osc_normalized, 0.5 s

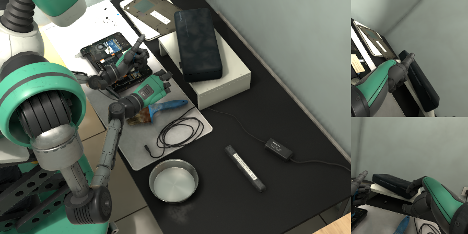R 533 52 146, 57 48 -67, 79 -7 61, 32, tips 15 23 125, 24 70 125, 6 70 125, -10 40 66, -21 39 59. L 573 175 128, 83 -56 2, -56 -83 -3, 0, tips 67 -94 80, 23 -42 59, 5 -41 60, -12 -35 50, -29 -44 57. Camera 126 -988 1412, 24 56 -79, 88 -47 -6

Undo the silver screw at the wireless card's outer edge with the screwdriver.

[0.000, 0.000, 0.000, 0.000, 0.000, 0.000, 0.34, 0.000, 0.000, 0.000, 0.000, 0.000, 0.000, 0.000, 0.000, 0.000, 0.000, 0.000, 0.000, 0.000, 0.000, 0.000, 0.001, 0.004, 0.000, -0.001, 0.004, 0.008, 1.00, 0.000, 0.000, 0.000, 0.000, 0.000, 0.000, 0.000, 0.000, 0.000, 0.000, 0.000, 0.000, 0.000, 0.000, 0.000]
